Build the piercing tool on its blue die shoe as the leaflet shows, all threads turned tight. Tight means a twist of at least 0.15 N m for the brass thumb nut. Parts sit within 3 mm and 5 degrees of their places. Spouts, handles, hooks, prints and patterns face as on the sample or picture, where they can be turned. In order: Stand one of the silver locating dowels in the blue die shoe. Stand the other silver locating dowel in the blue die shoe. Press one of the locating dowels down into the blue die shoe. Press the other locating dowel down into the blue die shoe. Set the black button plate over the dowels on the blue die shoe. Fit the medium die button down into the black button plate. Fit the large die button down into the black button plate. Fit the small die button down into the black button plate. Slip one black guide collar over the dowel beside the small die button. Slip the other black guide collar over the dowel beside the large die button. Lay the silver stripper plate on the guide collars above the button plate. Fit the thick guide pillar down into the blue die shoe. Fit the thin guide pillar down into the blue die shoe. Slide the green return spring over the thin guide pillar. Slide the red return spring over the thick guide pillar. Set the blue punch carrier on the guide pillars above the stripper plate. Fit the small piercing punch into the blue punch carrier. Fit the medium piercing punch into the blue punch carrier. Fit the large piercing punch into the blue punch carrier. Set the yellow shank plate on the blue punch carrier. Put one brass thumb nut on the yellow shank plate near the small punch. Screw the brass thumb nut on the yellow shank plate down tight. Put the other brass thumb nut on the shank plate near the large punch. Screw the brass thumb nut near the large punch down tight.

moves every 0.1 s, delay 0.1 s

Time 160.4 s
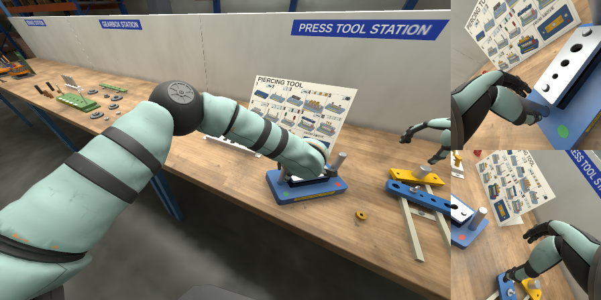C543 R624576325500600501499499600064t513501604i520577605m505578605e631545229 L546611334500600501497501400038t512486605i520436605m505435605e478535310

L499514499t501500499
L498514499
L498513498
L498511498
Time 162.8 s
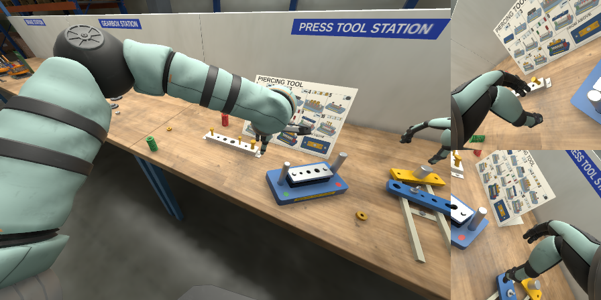C543 R624576324500600501499500600064t513501604i520577605m505578605e631545228 L520584345500600501497501400045t512489605i520432605m505432605e448517311

L451496520
L451497519
L450499519
L450499520
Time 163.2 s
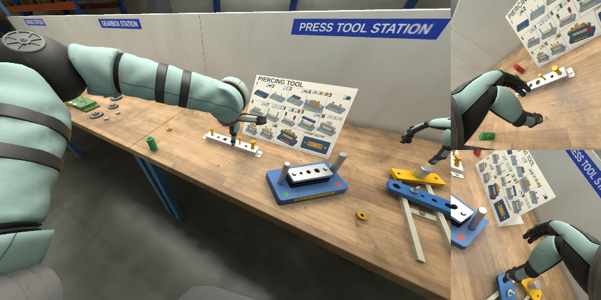C543 R624576324500600501499499600064t513501604i520577605m505578605e631545228 L498583354500600501497501400045t512489605i520432605m505432605e427519310

L451500520
L451501520
L450502520
L451502519e471508488
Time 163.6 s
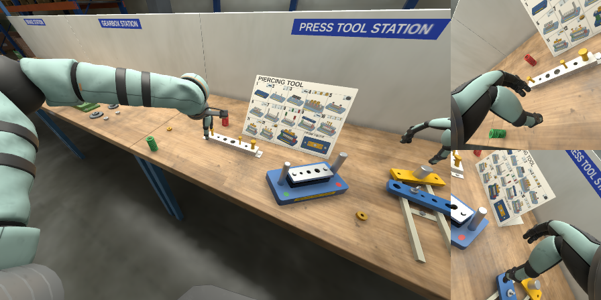C543 R624576324500600501499499600064t513501604i520577605m505578605e631545228 L479584362500600501497501400045t512489605i520432605m505432605e414522307

L451503519e475507488
L451504520e477508488
L451505519
L451505519
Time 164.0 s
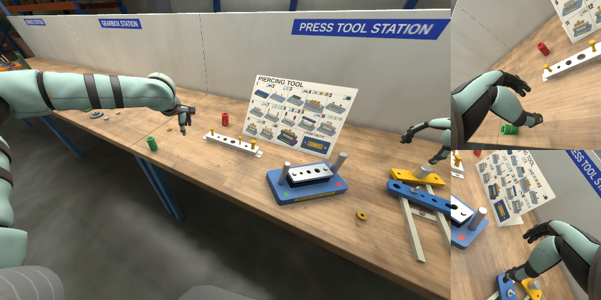C543 R624576324500600500499500600064t513501604i520577605m505578605e631545228 L458586371500600501497501400045t512489605i520432605m505432605e401525301

L452506520
L452508519
L452510519
L453511519
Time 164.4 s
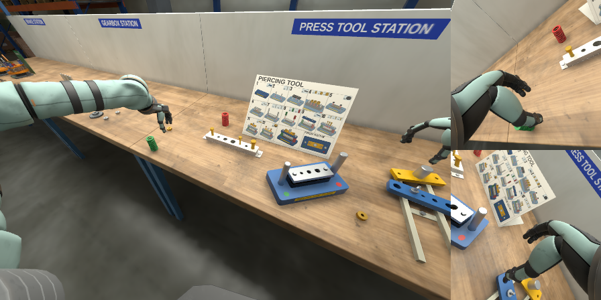C543 R624576324500600501499499600064t513501604i520577605m505578605e631545228 L436590380500600500497500400045t512490605i520432605m505432605e394530297

L454514518
L455517517e500512504
L461520516e503513507
L469522513e505516509
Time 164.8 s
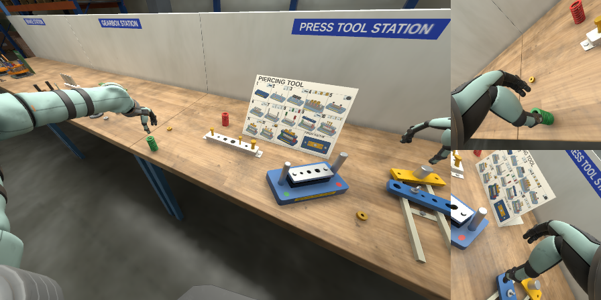C543 R624576324501600500499500600064t513501604i520577605m505578605e631545228 L416597389500600500497500400045t512490605i520432605m505432605e392535296

L480521507
L490518503
L497508500
hold
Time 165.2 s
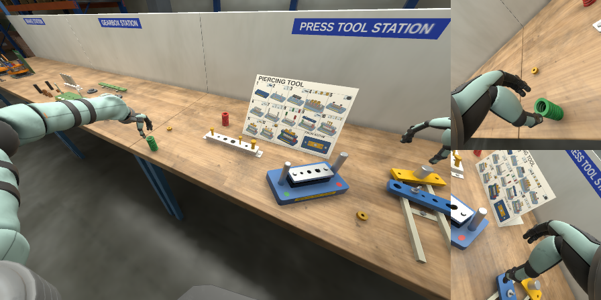C543 R624576324501600500499500600064t513501604i520577605m505578605e631545228 L408606392500600500497500400045t512490605i520432605m505432605e393541299

hold
hold
hold
hold
L501499499
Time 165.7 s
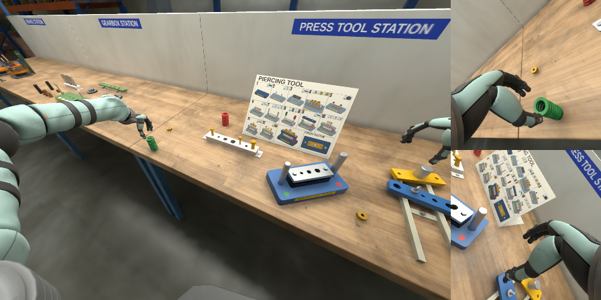C543 R624576324501600500499500600064t513501604i520577605m505578605e631545228 L408606392500600501497501400045t512490605i520432605m505431605e393541299

L502499499
hold
hold
hold
L500507498
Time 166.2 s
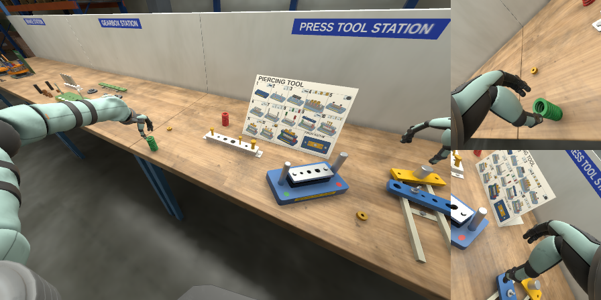C543 R624576324501600500499500600064t513501604i520577605m505578605e631545228 L409607392500600501497501400045t512490605i520432605m505432605e393541299

L500516497499500499500
L500518498
L500515499t500496500i500503500m500502500
L501509499t500494500i500505500m500505500
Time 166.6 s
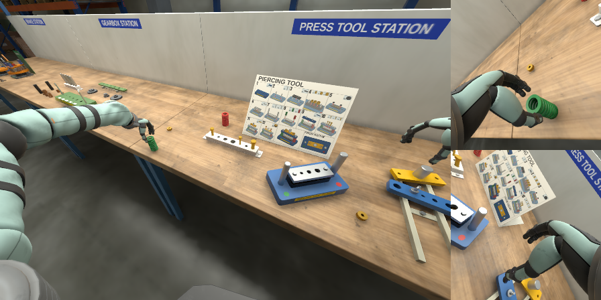C543 R624576324501600500499500600064t513501604i520577605m505578605e631545228 L409612392501600500497500400045t512490605i520432605m505431605e394544300

L500502498
L500499498t500495500i500505500m500505500
Lt500496500i500505500m500505500
Lt500499500i500505500m500505500
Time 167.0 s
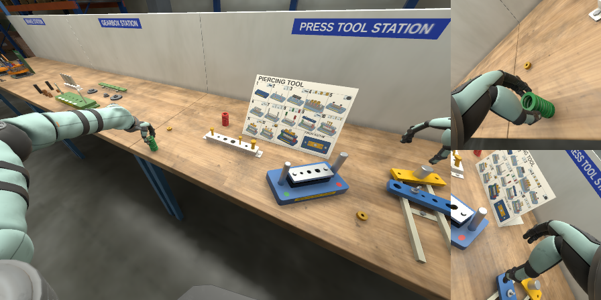C543 R624576324501600500499500600064t513501604i520577605m505578605e631545228 L409615392501600500497500400035t512484605i520437605m505436605e394545300

Lt500501500i500505500m500505500
Lt500499500i500501500m501500500
Lt501493499i499502500m500501500
Lt501487498i499503499m500502499
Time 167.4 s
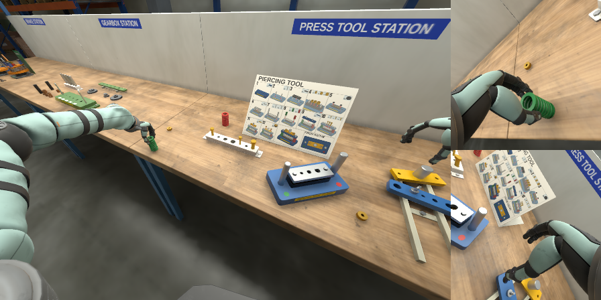C543 R624576324501600500499500600064t513501604i520577605m505578605e631545228 L409615392501600500497500400032t512485605i521441606m506440605e394545301

Lt502484496i499506498m499505498
L500497499t501486497m500506498
L501488498t501486497i499508498m500507498
L503477497
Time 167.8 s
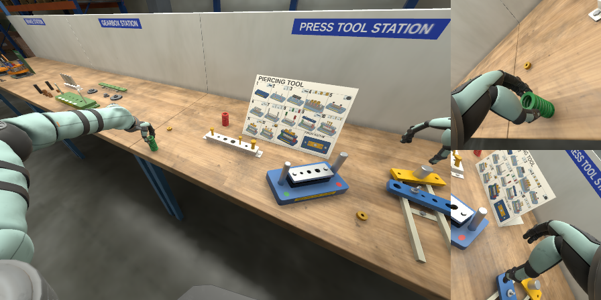C543 R624576324501600500499500600064t513501604i520577605m505578605e631545228 L409615392501600500497500400029t513481604i520440605m505440605e394545301

L510466494500501500500
L519460490m500507498
L529461486500501500500e499479493
L535465483e501478494
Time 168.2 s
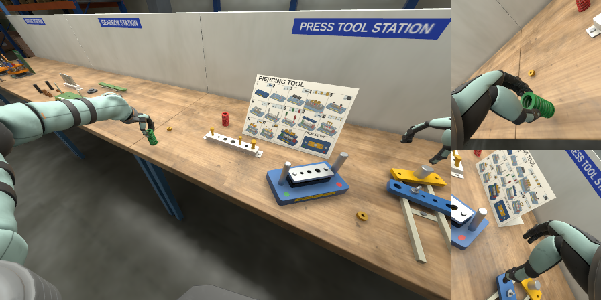C543 R624575324501600500499500600064t513501604i520577605m505578605e631545228 L415600389500600500496500400029t513482604i520441605m505440605e392536297

L540469482500502500500
L542473481
L543478480500502500500
L544479479
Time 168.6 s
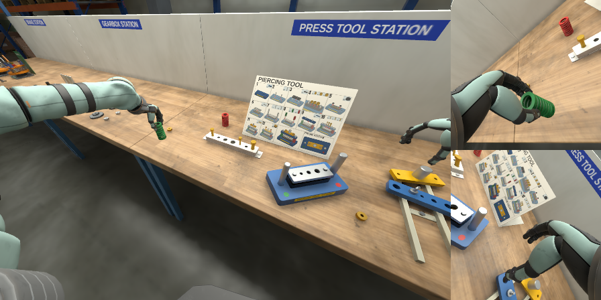C543 R624576324500600500499500600064t513501604i520577605m505578605e631545229 L430590383500600500494500400029t513482604i520441605m505440605e392531295

L545481479499502500500
L545483479
L545484479500502499500
L545485479500502499500e519486509
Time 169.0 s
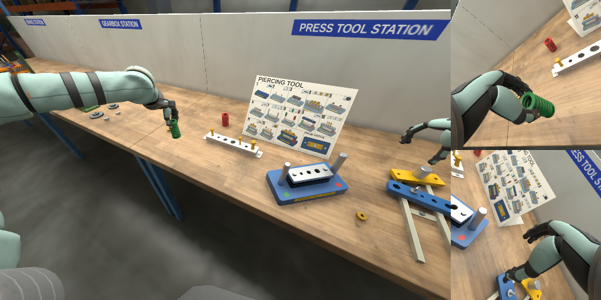C543 R624576324501600500499500600064t513501604i520577605m505578605e631545228 L453581373500600500491500400029t513482604i520441605m505440605e398526298

L545487478
L546488478500502500500
L546489479
L545489479499502500500
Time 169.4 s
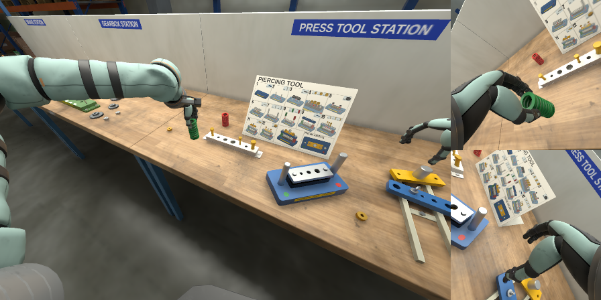C543 R624576324501600500499500600064t513501604i520577605m505578605e631545229 L473576363500600501489501401029t513482604i520441605m505440605e408520303

L546490478
L546491478500502499500
L546493478500502499500
L545493478500502500500
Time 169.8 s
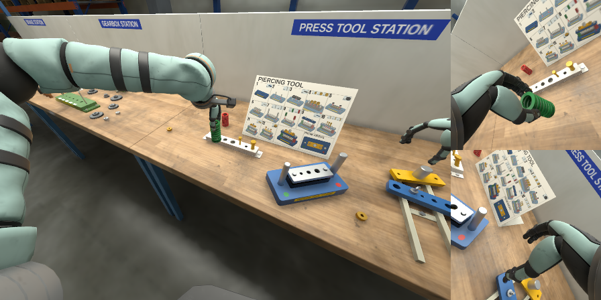C543 R624576324501600500499500600064t513501604i520577605m505578605e631545228 L494573354500600500486500401029t513482604i520441605m505440605e423515307

L545494478500502500500e541489504
L546496478500502499500
L546497478500502499500
L545497479500502499500
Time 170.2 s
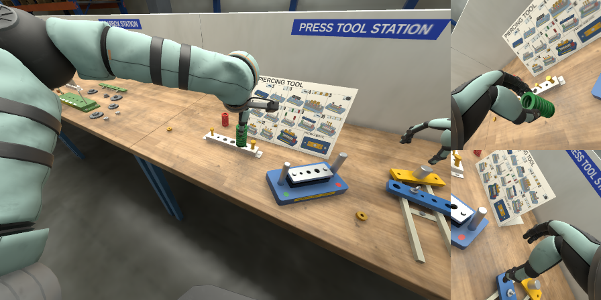C543 R624576324500600500499500600064t513501604i520577605m505578605e631545228 L513571346500600500484500401029t513482604i520441605m505440605e436511308

L545500479500502499500
L544502479
L540505480500502500500
L535508483
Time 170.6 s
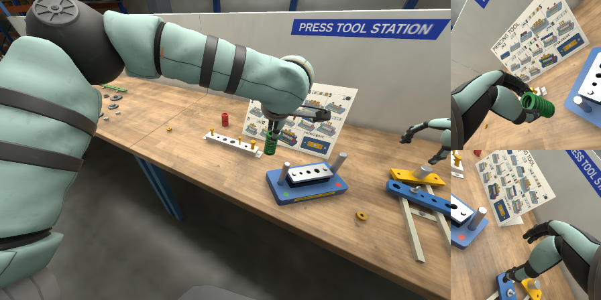C543 R624576324500600500499500600064t513501604i520577605m505578605e631545228 L536573335500600500481500402029t513482604i520441605m505440605e460511306

L523511488501501499500
L511511493
L503506497
hold
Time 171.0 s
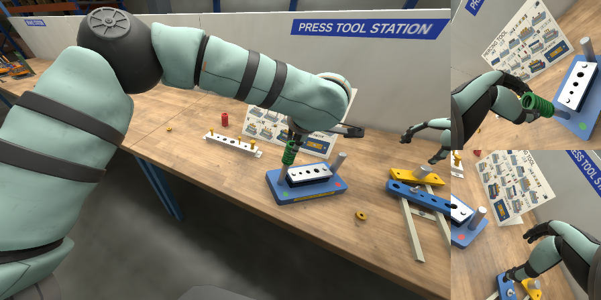C543 R624576324500600500499500600064t513501604i520577605m505578605e630545229 L545577331500600500480500402029t513482604i520441605m505440605e467513305

hold
hold
hold
hold
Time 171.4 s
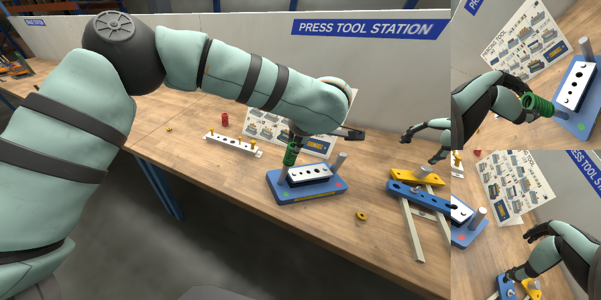C543 R624576324500600500499500600064t513501604i520577605m505578605e631545229 L545578331500600500479500402029t513482604i520441605m505440605e468514305

L497498499
hold
hold
L498497499
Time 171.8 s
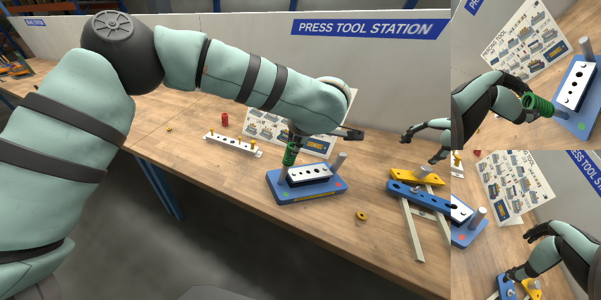C543 R624576324500600500499500600064t513501604i520577605m505578605e631545229 L545578331500600500479500402029t513482604i520441605m505440605e467514305

hold
hold
L499501500500500501500
L500505500t500486497
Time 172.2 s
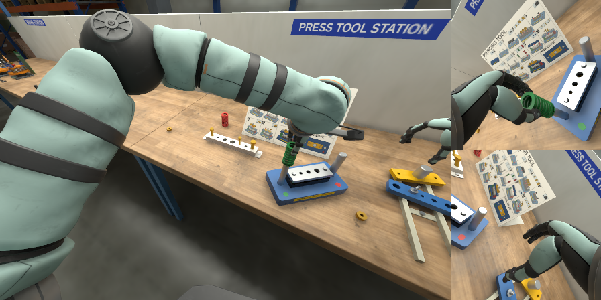C543 R624576324500600500499500600064t513501604i520577605m505578605e631545229 L545578331500600500479500402029t513482604i520441605m505440605e467514305

L500506500500500501500
L499506500
L499510499
L499516499
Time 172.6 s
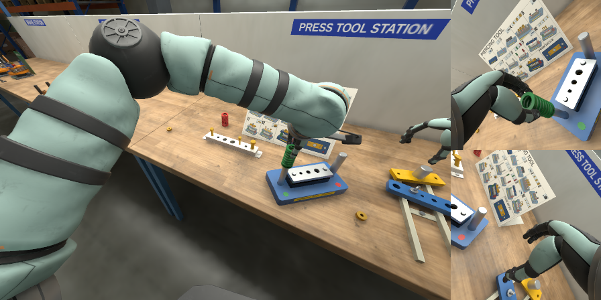C543 R624576324500600500499500600064t513501604i520577605m505578605e631545229 L545582332499600500479500402029t512482604i520441605m505440605e469516306

L498522499
L498526500
L499527500
L499527499
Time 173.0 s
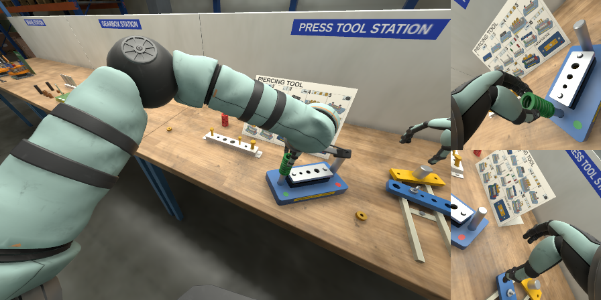C543 R624576324500600500499500600064t513501604i520577605m505578605e631545229 L545591332498600500479500402029t512482604i520441605m505440605e470520308

L499526499
L499523499
L498516499
L498510499t501490498i500505499m500506498
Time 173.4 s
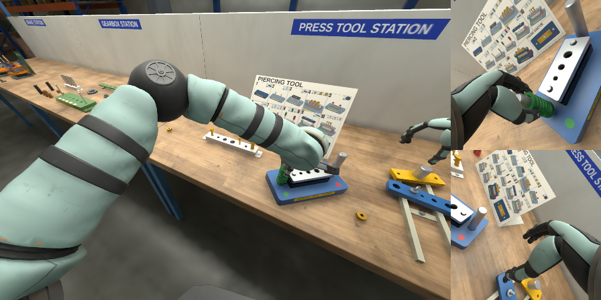C543 R624576324500600500499500600064t513501604i520577605m505578605e631545228 L545605332498600500479500402029t512482604i520441605m505440605e473529309

Lt500496500i500502500m500502500
Lt500501500i500499500m500499500
Lt500501500
L499498499t500502500i500498500m500498500
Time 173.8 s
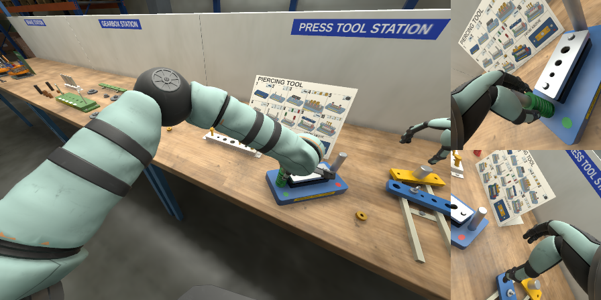C543 R624576324500600501499500600064t513501604i520577605m505578605e631545229 L545607332499600500479500402031t512483605i521440605m505439605e473529310

Lt500502500i500497500m500497500
Lt500505500i500494500m500494500
Lt501505500
Li499496500
hold
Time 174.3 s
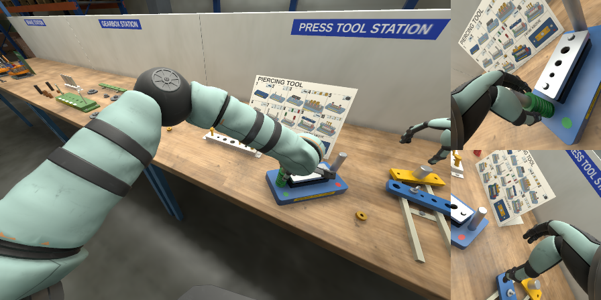C543 R624576324500600500499500600064t513501604i520577605m505578605e631545229 L546606332499600500479500402042t512488605i521434605m505433605e473529310

L498496500t501502500i500498500m500498500
L495488501t500503500i500496500m500497500
L488482504m500497500
L475484511500499500500t500502500
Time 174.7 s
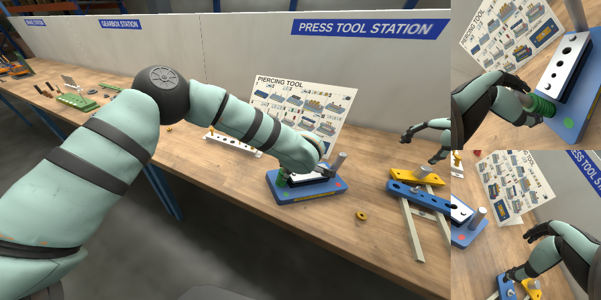C543 R624576324500600500499500600064t513501604i520577605m505578605e631545229 L545604332498600500479500402046t513490605i520432605m505431605e472528310

L463490518500498500500
L456498522500497500500
L454505523500497500500e464501508
L458508521500497500500e468503506
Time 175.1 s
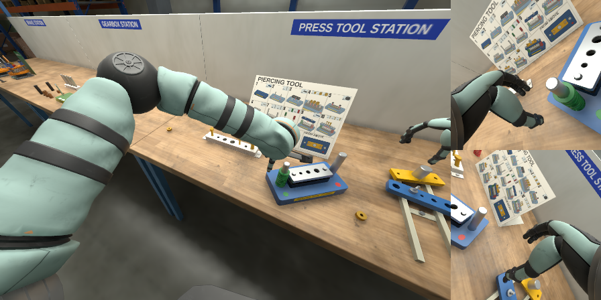C543 R624576324500600501499499600064t513501604i520577605m505578605e631545229 L530601340499600500482500402050t512492605i520429605m506430605e458525313

L465509517e473506505
L475509512500499500500
L483508507500499500500
hold
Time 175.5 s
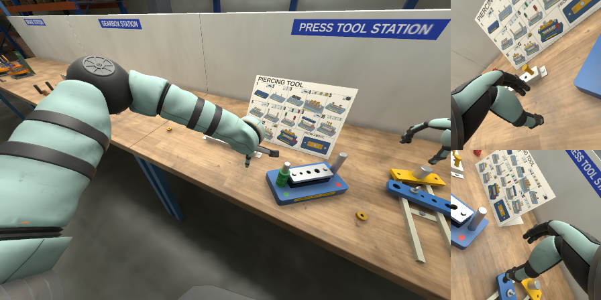C543 R624576324500600501499499600064t513501604i520577605m505578605e631545228 L516605348499600500485500401050t512492605i520429605m506430605e446526315

L497500500
hold
hold
B501500499
B509496492
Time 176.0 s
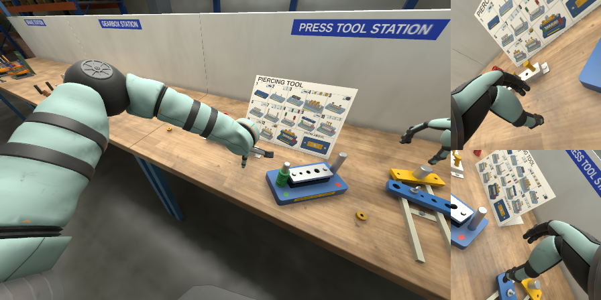C543 R624576324500600500499500600064t513501604i520577605m505578605e631545228 L514607349499600500485500401050t512492605i520429605m506430605e444527316

B521490479
B533485466
B543480457
B549477452
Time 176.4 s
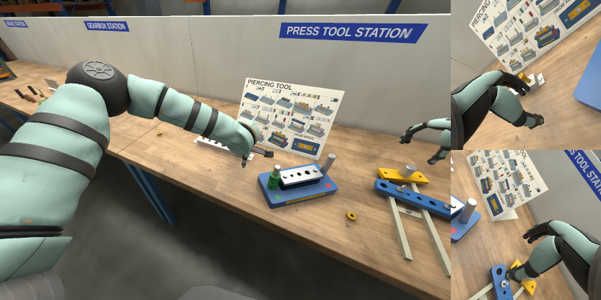C543 R625575325501600501499499600064t513501604i520577605m505578605e633545231 L515606350500600501485501401050t512492605i520429605m506430605e447528318

B549477451
B545479454
B538482462
B526487473
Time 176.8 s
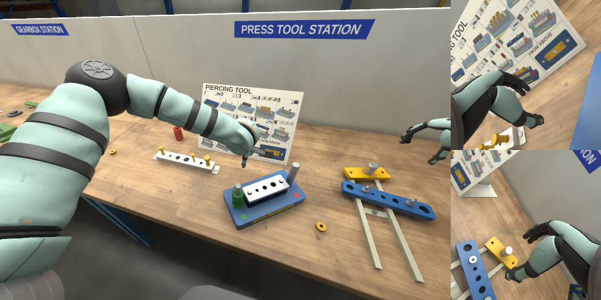C544 R624577324500600500498500600064t513501604i520577605m505578605e630544226 L513607348499600500485499401050t512492605i520429605m506430605e444527314

B512494487
hold
hold
hold
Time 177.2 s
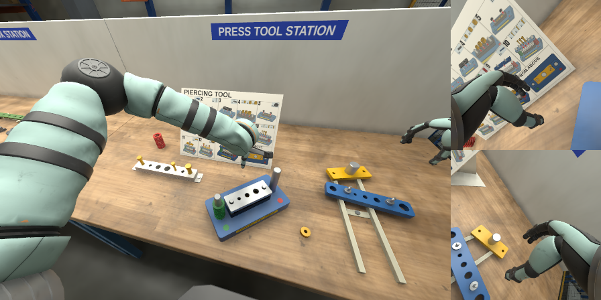C543 R623576323500600500499500600064t513501604i520577605m505578605e629544227 L512606348499600500485500401050t512492605i520429605m506430605e442527314

hold
hold
hold
hold
